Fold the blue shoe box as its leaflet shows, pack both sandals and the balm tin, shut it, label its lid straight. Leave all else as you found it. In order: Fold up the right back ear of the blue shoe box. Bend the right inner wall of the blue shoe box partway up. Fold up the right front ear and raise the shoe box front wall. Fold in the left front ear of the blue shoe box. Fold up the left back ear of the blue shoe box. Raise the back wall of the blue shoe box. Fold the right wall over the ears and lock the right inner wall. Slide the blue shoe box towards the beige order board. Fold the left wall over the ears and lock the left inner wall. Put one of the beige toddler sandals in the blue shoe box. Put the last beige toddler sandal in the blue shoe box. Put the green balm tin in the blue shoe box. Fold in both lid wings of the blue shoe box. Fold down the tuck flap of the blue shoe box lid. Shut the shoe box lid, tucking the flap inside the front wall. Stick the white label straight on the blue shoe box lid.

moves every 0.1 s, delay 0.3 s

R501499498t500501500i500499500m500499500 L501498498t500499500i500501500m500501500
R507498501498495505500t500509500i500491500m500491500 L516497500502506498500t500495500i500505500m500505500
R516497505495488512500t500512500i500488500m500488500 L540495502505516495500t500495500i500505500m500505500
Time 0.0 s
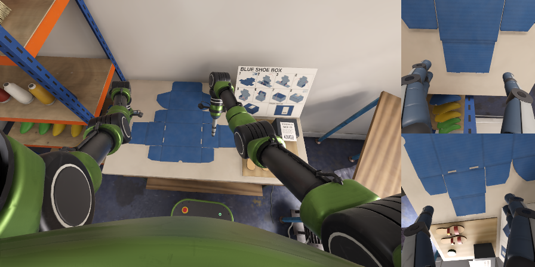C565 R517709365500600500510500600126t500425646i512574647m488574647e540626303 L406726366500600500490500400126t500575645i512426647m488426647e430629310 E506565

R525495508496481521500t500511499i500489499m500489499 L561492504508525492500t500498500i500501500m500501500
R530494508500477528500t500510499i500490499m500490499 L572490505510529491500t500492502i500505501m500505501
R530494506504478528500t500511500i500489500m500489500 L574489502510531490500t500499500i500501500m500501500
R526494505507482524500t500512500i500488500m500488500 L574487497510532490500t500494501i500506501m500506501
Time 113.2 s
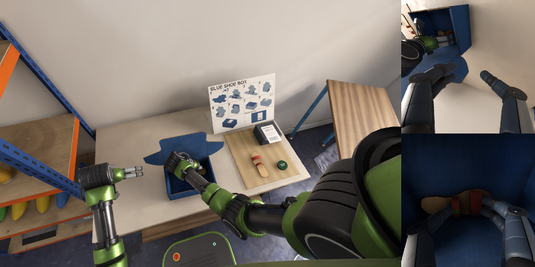C556 R485735344491599512403495475046t500466645i512530646m488530646e533653275 L429687323540580544411546497044t500531645i512470646m488470646e447656219 E484556

Rt500503500i500497500m500497500
Rt500499500i500501500m500501500
Rt500498500i500502500m500502500
Rt500497500i500503500m500503500
Rt500496500i500504500m500504500
Rt500493501i500507500m500507500
Rt500492501i500505500m500505500
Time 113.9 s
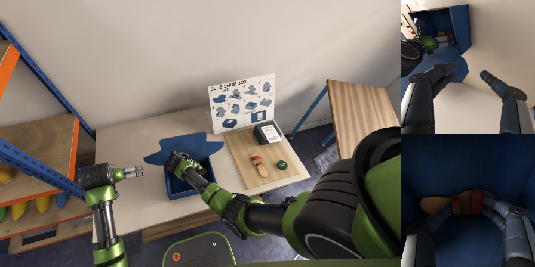C556 R485735344492599512403495475051t500465645i512533647m488532647e533653276 L429687323540580544411546497044t500531645i512470646m488470646e447656219 E484556

Rt500493501i500503500
Rt500494501
hold
R499500499
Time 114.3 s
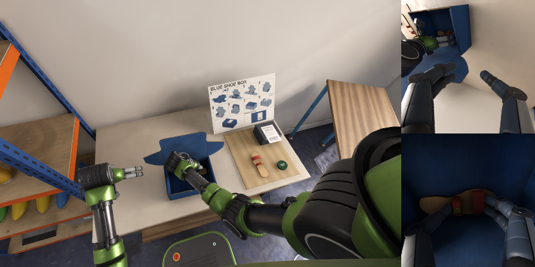C556 R485735344491599513403495475062t500459645i512539647m488538647e533653276 L429687323540580544411546497044t500531645i512470646m488470646e447656219 E484556

R498500499
R498499499t500498500
R499496499t500499500
R500487499t500501500
R500475499t500503500
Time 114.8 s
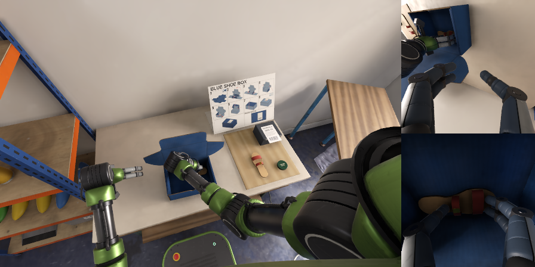C556 R485735344492599513403495475066t500455646i512539647m488538647e532653276 L429687323540580544411546497044t500531645i512470646m488470646e447656219 E484556

R501459499t500505500
R501446499
R501437499
R505436499500502501500
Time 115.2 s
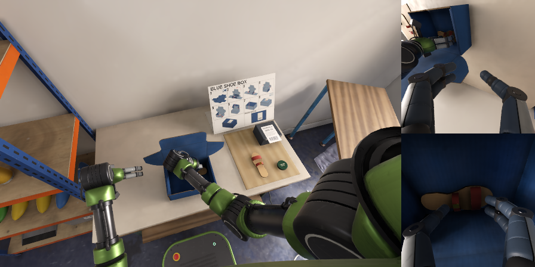C556 R485730344491599513403495475065t500457646i512539647m488538647e533653275 L429687323540580544411546497044t500531645i512470646m488470646e447656219 E484556

R528453497500510503500
R555474495500519507500
R576491493501527509500
R583496492502530510500
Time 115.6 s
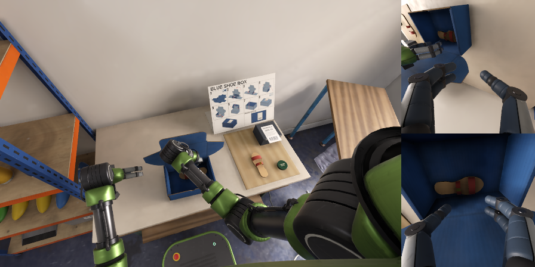C556 R485709344490599513403494476062t500460646i512539647m488538647e536654273 L429687323540580544411546497044t500531645i512470646m488470646e447656219 E484556

R584497493502532510500
R583497494502532509500
R582498500502533508500
R581498507502534507500
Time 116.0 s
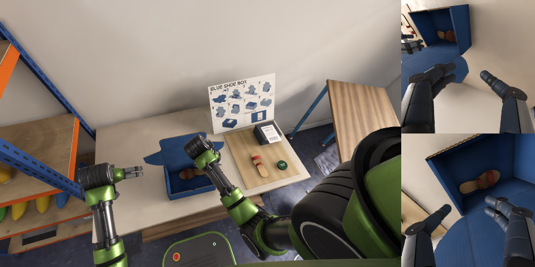C556 R509705342485597518402483506062t500460646i512539647m488538647e547656263 L429687323540580544411546497044t500531645i512470646m488470646e447656219 E484556

R579498517502535506500
R578497524503535505500
R576497530503534505500
R575498533504534505500
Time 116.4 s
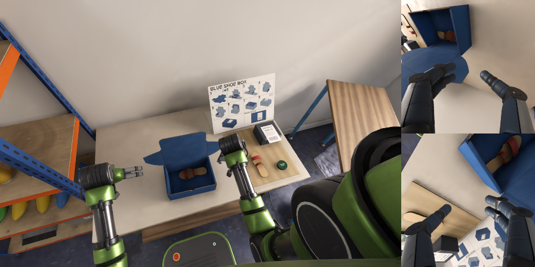C556 R537704344483595526413473542062t500460646i512539647m488538647e552656254 L429687323540580544411546497044t500531645i512470646m488470646e447656220 E484556

R573501534504534505500
R569508532502534505500
R551526525498529504500
R532541516495522503500
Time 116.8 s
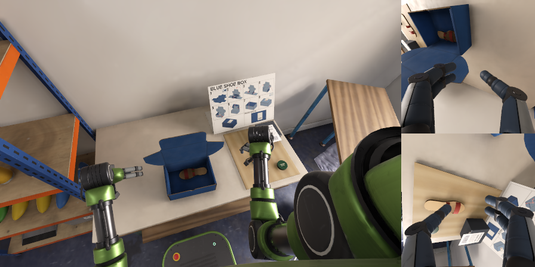C556 R562703354488593535439465571062t500460646i512539647m488538647e551656260 L429687323540580544411546497044t500531645i512470646m488470646e447656219 E484556

R513536507495513501500
R504520501
hold
R499500498500500500500
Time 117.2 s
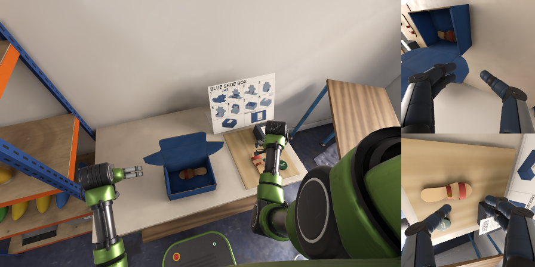C556 R579713363495593535467465588062t500460646i512539647m488538647e554655273 L429687323540580544411546497044t500531645i512470646m488470646e447656219 E484556

hold
R500501499499500500500t500496500i500504500m500505500
R499513500494502499500t500495500i500505500
R498525500489503497500
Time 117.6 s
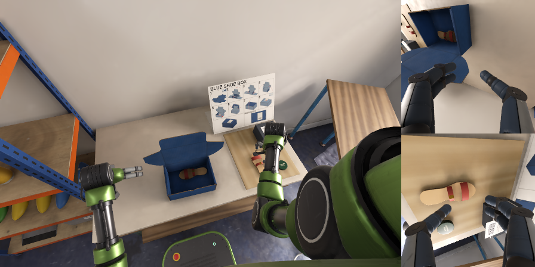C556 R580716363497594534470466589062t500460646i512539647m488538647e555654276 L429687323540580544411546497044t500531645i512470646m488470646e447656219 E484556

R497535500485504496500m500502500
R497537500484504495500
R497535500485503496500m500501500
R498530500487502496500
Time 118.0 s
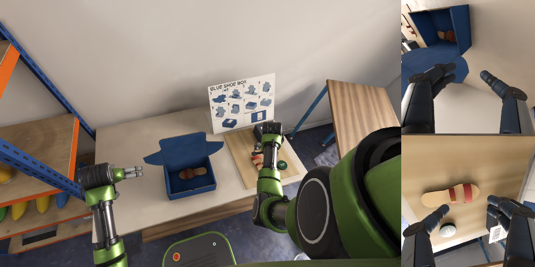C556 R579721363499596527471474592070t500455646i512543647m488543647e555654279 L429687323540580544411546497044t500531645i512470646m488470646e447656219 E484556

R499519499491501498500
hold
hold
hold
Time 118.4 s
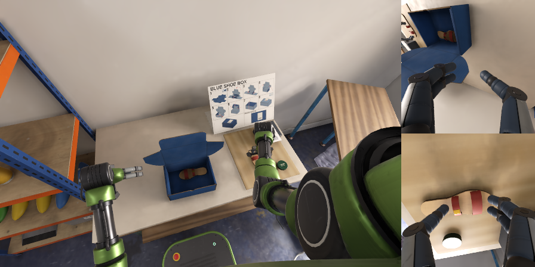C556 R579733363505599510474492596071t500455646i512544647m488544647e557649292 L429687323540580544411546497044t500531645i512470646m488470646e447656219 E484556

hold
Rt500504500i500496500m500496500
Rt500505500i500495500m500495500
Ri500495500m500495500
R500501500t500505500i500495500m500495500
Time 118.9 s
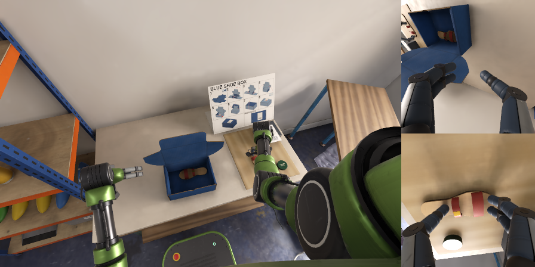C556 R579734363505600507474495596071t500455646i512544647m488544647e557648296 L429687323540580544411546497044t500531645i512470646m488470646e447656219 E484556

Rt500505500i500495500m500495500
Rt500505500i500495500m500495500
Rt500505500i500495500m500499500
Rt500505500i500500499m500501500
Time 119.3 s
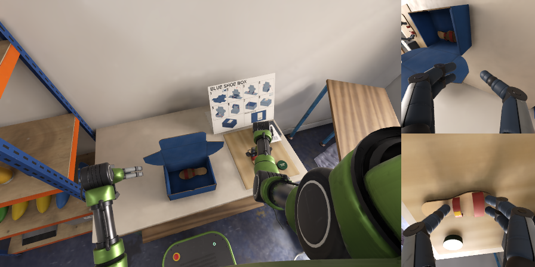C556 R579734363505600506474495596063t500458646i512538647m488538647e557648296 L429687323540580544411546497044t500531645i512470646m488470646e447656219 E484556

R500501499t500505500i500501500m500501500
Rt500505500
Rt500505500
Rt500505500
Rt500505500
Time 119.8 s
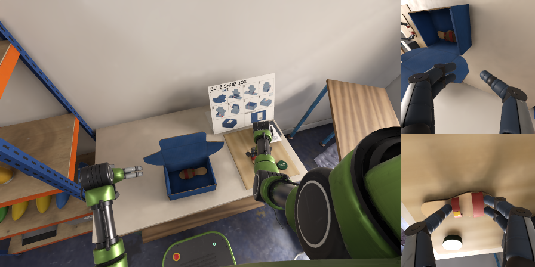C556 R579734363505600506474495596057t500462645i512536647m488537647e557648296 L429687323540580544411546497044t500531645i512470646m488470646e447656219 E484556

Rt500505500
Rt500501500i500499500m500499500
Rt500506499i500494499m500494499
Rt500512497i500490498m500489498
Rt500516496i500488498m500487498
Rt500515497
Rt500515497i500488498m500488498
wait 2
R500494500504499501500
R500485499508499501500
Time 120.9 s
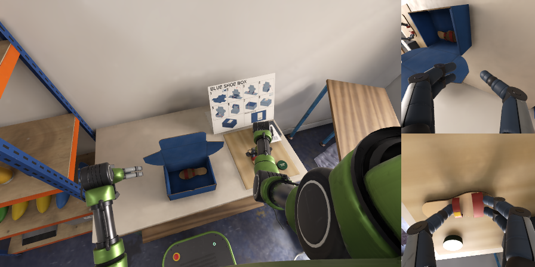C556 R579734363505600506474495596049t500468644i512533646m488534646e557648296 L429687323540580544411546497044t500531645i512470646m488470646e447656219 E484556

R500470498514499503500
R500456496518497504500
R499439494517486503500
R494429491514473500500
R474437484509465497500
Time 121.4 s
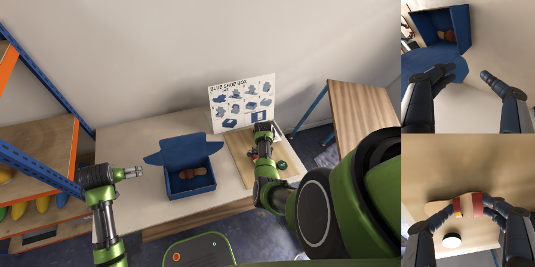C556 R579730362504599513473488596047t500469644i512533646m488534646e556650289 L429687323540580544411546497044t500531645i512470646m488470646e447656218 E484556

R453456476505462496500
R435477469501463495500
R427490465498464496500
R424497464497466496500
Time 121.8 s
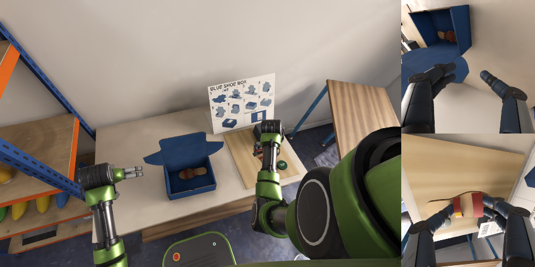C556 R576709361496595531452471583047t500469644i512533646m488534646e553655274 L429686323540580544411546497044t500531645i512470646m488470646e447656219 E484556

R424500465496466496500
R424501467497466496500
R423501470497466496500
R422502473498466496500
